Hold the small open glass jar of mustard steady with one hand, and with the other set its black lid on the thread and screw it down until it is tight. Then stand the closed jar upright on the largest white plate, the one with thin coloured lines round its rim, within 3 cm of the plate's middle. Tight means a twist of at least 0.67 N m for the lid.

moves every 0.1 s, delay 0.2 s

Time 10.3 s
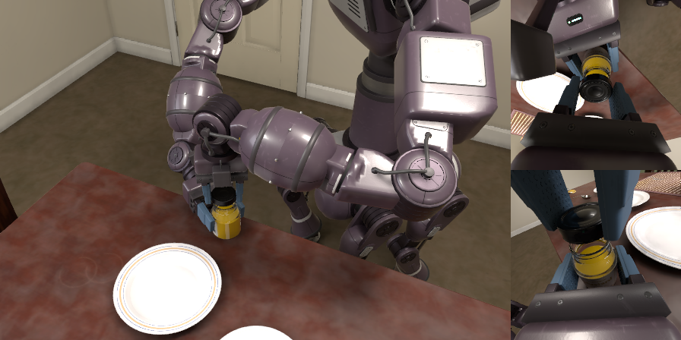C542 R486682416552517416415500447060e480623522 L486668419500600500600500508050e566633389

L500506500
L500504500
hold
hold
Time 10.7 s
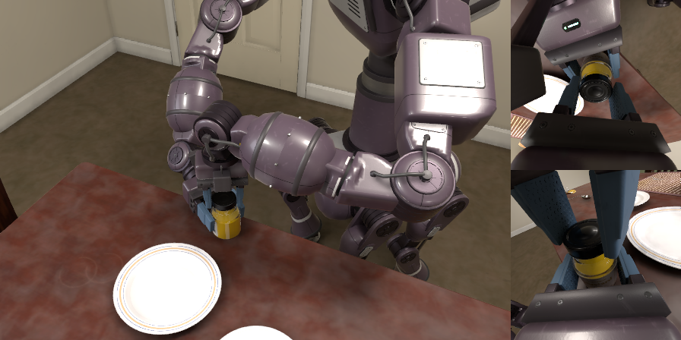C542 R486682416552517416415500447060e480623522 L486671419500600500600500508050e567634390

hold
L500502500
L500504500500503500500
L500504500500522500500
L499502500500544500500
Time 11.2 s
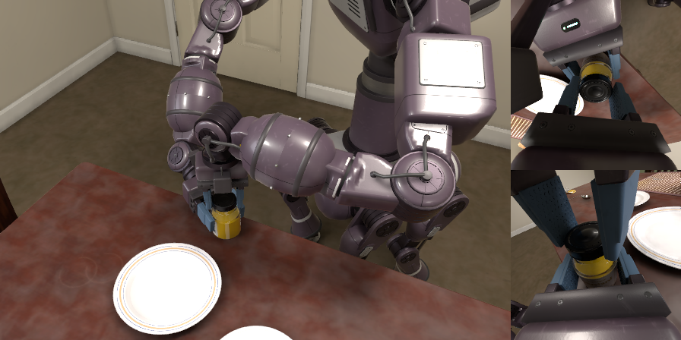C542 R486682416552517416415500447060e480622522 L486672419501600500600499506050e567634390

L500502500500555500500
L500502500500557499500
L500501500500557499500
L500501499500557499500e498483493
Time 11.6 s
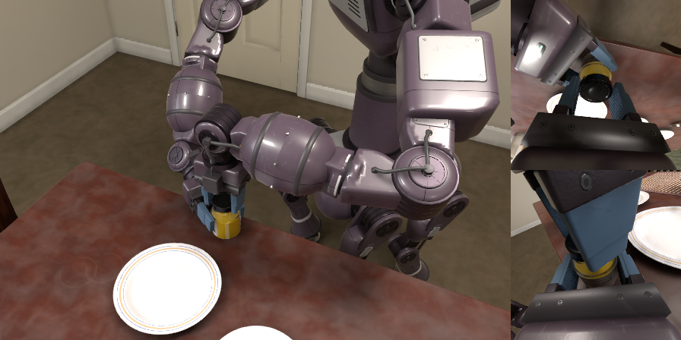C542 R486682416552518416415500447060e480622522 L486672419500600500580500439050e567629387

L501501499500557499500
L501501499500557499500
L501501499499557498500
L501501499499557498500
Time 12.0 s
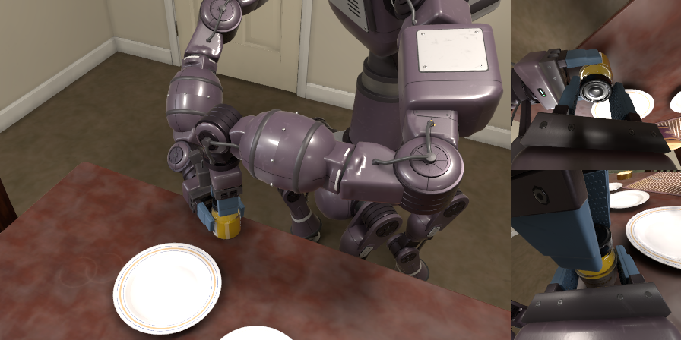C542 R486682416552518416415500447060e479622522 L485672420499600501508501400050e566623385

L500501499499556499500
L500501498499556499500
L500500498499557499500
L500500498499557499500
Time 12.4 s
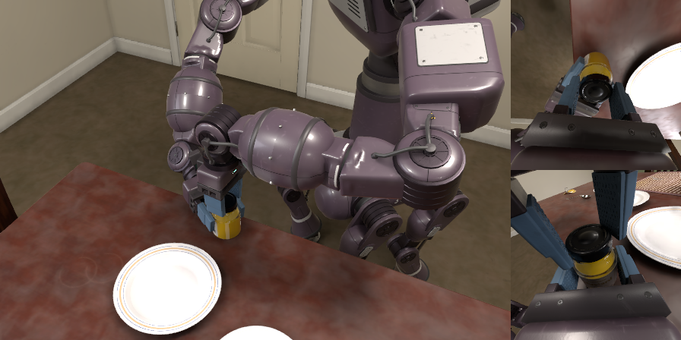C542 R486682416552518416415500447060e479622522 L486672420500600501432501426050e565618384

L500500498499556500500
L500500498499556500500
L500500498499557499500
L500500498499557499500e497488498
